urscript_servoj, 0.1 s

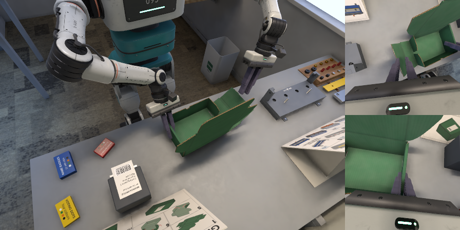R joints 96 17 -130 115 -139 65 118, 470 -76 33, 55 1 -84, 2 -100 0, 9. L joints 80 71 -83 110 -88 67 28, 479 275 148, 24 -31 -92, -21 -94 26, 20. Torso joints 386. Base. Camera 777 -290 749, -46 31 -83, 49 87 6
servoj([1.6826, 0.2955, -2.2619, 2.0113, -2.4192, 1.1287, 2.0663]) # right
rq_move(238) # right
servoj([1.3952, 1.2334, -1.4426, 1.9123, -1.5406, 1.1618, 0.4820]) # left
rq_move(215) # left
set_torso([0.386])
set_base([0.000, 0.000, 0.0000])

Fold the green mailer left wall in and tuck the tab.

servoj([1.6821, 0.2933, -2.2618, 2.0060, -2.4117, 1.1261, 2.0612]) # right
rq_move(255) # right
servoj([1.2590, 1.3479, -1.4227, 1.7501, -1.2442, 1.0115, 0.3226]) # left
